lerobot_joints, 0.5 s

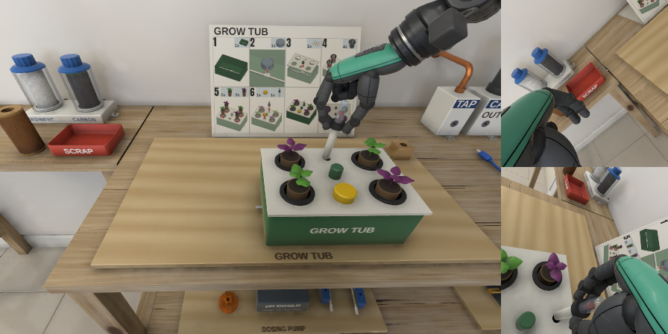R joints -38 121 58 99 126 -56 -24, 539 -201 180, 0 3 -100, 60 80 3, 17, tips 15 29 124, 24 61 125, 6 61 124, -10 43 56, -22 41 51. L joints 93 90 -51 113 93 -84 15, 457 381 233, 0 1 -100, -99 17 0, 68, tips 15 -5 124, 24 -88 126, 6 -88 125, -10 -40 66, -22 -39 59. Torso joints 194. Base. Head -6 29. Camera 172 -9 391, 77 -9 -63, -10 -100 2
{"right_j1.pos": -37.5, "right_j2.pos": 120.6, "right_j3.pos": 57.9, "right_j4.pos": 98.8, "right_j5.pos": 125.7, "right_j6.pos": -56.3, "right_j7.pos": -23.5, "right_grip.pos": 18, "right_thumb_x.pos": 14.9, "right_thumb_y.pos": 28.6, "right_thumb_z.pos": 124.5, "right_index_x.pos": 23.8, "right_index_y.pos": 60.8, "right_index_z.pos": 124.8, "right_middle_x.pos": 6.1, "right_middle_y.pos": 60.6, "right_middle_z.pos": 124.4, "right_ring_x.pos": -9.9, "right_ring_y.pos": 43.0, "right_ring_z.pos": 56.1, "right_little_x.pos": -22.1, "right_little_y.pos": 41.5, "right_little_z.pos": 50.8, "left_j1.pos": 93.3, "left_j2.pos": 89.5, "left_j3.pos": -50.8, "left_j4.pos": 112.9, "left_j5.pos": 92.7, "left_j6.pos": -83.6, "left_j7.pos": 14.6, "left_grip.pos": 71, "left_thumb_x.pos": 15.0, "left_thumb_y.pos": -5.3, "left_thumb_z.pos": 124.3, "left_index_x.pos": 24.1, "left_index_y.pos": -88.3, "left_index_z.pos": 125.7, "left_middle_x.pos": 6.1, "left_middle_y.pos": -88.1, "left_middle_z.pos": 125.2, "left_ring_x.pos": -10.2, "left_ring_y.pos": -39.9, "left_ring_z.pos": 65.7, "left_little_x.pos": -21.7, "left_little_y.pos": -39.1, "left_little_z.pos": 59.4, "t1.pos": 194.0, "forward.pos": 0.0, "left.pos": 0.0, "turn_left.pos": 0.0, "pan.pos": -5.6, "tilt.pos": 28.6}

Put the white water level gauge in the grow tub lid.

{"right_j1.pos": -40.7, "right_j2.pos": 119.4, "right_j3.pos": 55.4, "right_j4.pos": 101.3, "right_j5.pos": 123.4, "right_j6.pos": -51.1, "right_j7.pos": -24.4, "right_grip.pos": 0, "right_thumb_x.pos": 15.5, "right_thumb_y.pos": 36.9, "right_thumb_z.pos": 122.7, "right_index_x.pos": 23.3, "right_index_y.pos": 56.6, "right_index_z.pos": 124.0, "right_middle_x.pos": 6.0, "right_middle_y.pos": 56.6, "right_middle_z.pos": 123.7, "right_ring_x.pos": -10.1, "right_ring_y.pos": 42.9, "right_ring_z.pos": 55.9, "right_little_x.pos": -21.8, "right_little_y.pos": 41.5, "right_little_z.pos": 50.8, "left_j1.pos": 93.3, "left_j2.pos": 89.4, "left_j3.pos": -50.8, "left_j4.pos": 112.8, "left_j5.pos": 92.6, "left_j6.pos": -83.6, "left_j7.pos": 14.6, "left_grip.pos": 71, "left_thumb_x.pos": 15.0, "left_thumb_y.pos": -5.7, "left_thumb_z.pos": 124.3, "left_index_x.pos": 24.1, "left_index_y.pos": -88.4, "left_index_z.pos": 125.7, "left_middle_x.pos": 6.1, "left_middle_y.pos": -87.5, "left_middle_z.pos": 125.2, "left_ring_x.pos": -10.2, "left_ring_y.pos": -39.8, "left_ring_z.pos": 65.7, "left_little_x.pos": -21.4, "left_little_y.pos": -39.1, "left_little_z.pos": 59.5, "t1.pos": 193.8, "forward.pos": 0.0, "left.pos": 0.2, "turn_left.pos": 0.0, "pan.pos": -5.6, "tilt.pos": 28.6}
